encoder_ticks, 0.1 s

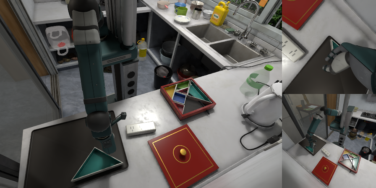R joints -73 59 75 47 -3, 209 538 855, -14 -59 -80, 18 78 -60, 17, tips 15 31 124, 21 63 126, 4 63 125. Torso joints 680. Base. Camera 249 828 1494, -35 -55 -76, -87 49 5
1216,2718,2897,2577,2009,17,15,31,124,21,63,126,4,63,125,680,0,0,2048

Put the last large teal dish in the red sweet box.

1214,2718,2900,2575,2010,17,15,31,124,21,63,125,4,62,125,680,0,0,2026
